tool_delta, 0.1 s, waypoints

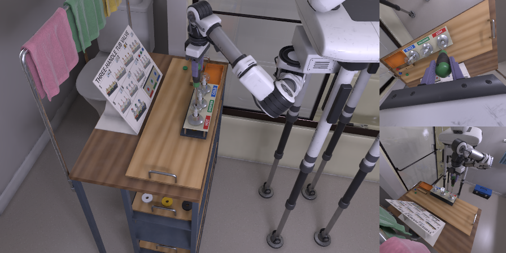R 40 770 1025, 0 100 0, -41 0 -91, 33. Camera 1096, 1 72 69, 100 -2 0

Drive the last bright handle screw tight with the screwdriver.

R499501495500500504495
